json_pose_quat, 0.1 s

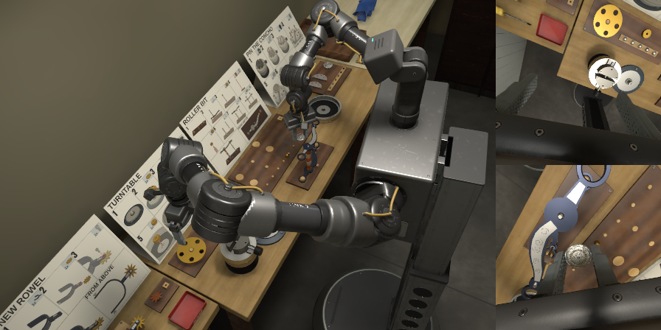R 416 -287 1016, 1 0 -100, 75 66 0, 35. L 549 315 1230, 0 0 -100, 0 -100 0, 110. Base. Camera 34 868 2261, 32 -58 -75, -93 -36 -12
{"right": {"position": [0.416, -0.287, 1.016], "rotation": [0.003, 0.415, 0.910, 0.001], "gripper": 0.035}, "left": {"position": [0.549, 0.315, 1.230], "rotation": [0.000, 1.000, 0.000, -0.001], "gripper": 0.110}, "base": [0.000, 0.000, 0.000]}

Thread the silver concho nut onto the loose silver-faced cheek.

{"right": {"position": [0.397, -0.269, 1.030], "rotation": [-0.001, 0.354, 0.935, 0.001], "gripper": 0.000}}
